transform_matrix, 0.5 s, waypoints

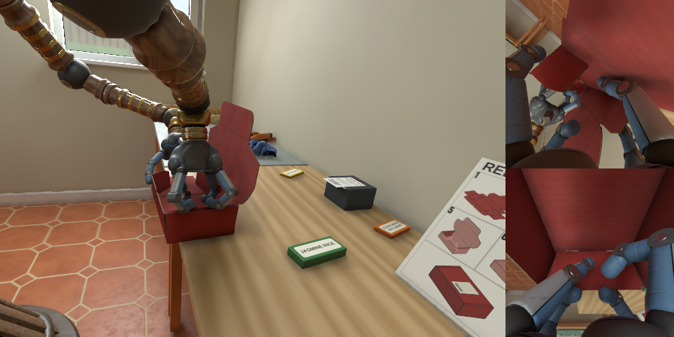R 610 -155 46, 3 -33 -94, 75 -61 24, 15, tips 0 -1 180, 34 0 132, 0 34 135, -32 0 134. L 609 102 47, 3 -87 -49, 0 49 -87, 47, tips 0 32 187, 102 0 179, 0 -34 132, -83 0 179. Base. Camera 494 -756 380, 35 88 -31, 94 -34 10
right matrix: 0.659 0.752 0.027 0.610 0.714 -0.615 -0.335 -0.155 -0.235 0.239 -0.942 0.046; gripper: 0.015; thumb: 0.000 -0.001 0.180; index: 0.034 0.000 0.132; middle: 0.000 0.034 0.135; ring: -0.032 0.000 0.134
left matrix: -1.000 -0.001 0.031 0.609 -0.027 0.495 -0.869 0.102 -0.015 -0.869 -0.494 0.047; gripper: 0.047; thumb: 0.000 0.032 0.187; index: 0.102 0.000 0.179; middle: 0.000 -0.034 0.132; ring: -0.083 0.000 0.179
base: 0.000 0.000 0.000

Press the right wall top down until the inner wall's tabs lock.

right matrix: 0.659 0.752 0.025 0.609 0.691 -0.591 -0.417 -0.162 -0.299 0.292 -0.909 0.029; gripper: 0.013; thumb: 0.000 0.003 0.177; index: 0.035 0.000 0.132; middle: 0.000 0.035 0.132; ring: -0.037 0.001 0.134
left matrix: -1.000 -0.002 0.030 0.609 -0.027 0.497 -0.868 0.103 -0.013 -0.868 -0.496 0.046; gripper: 0.053; thumb: 0.000 0.037 0.188; index: 0.103 0.000 0.178; middle: 0.000 -0.034 0.133; ring: -0.082 0.000 0.179
base: 0.000 0.000 -0.001
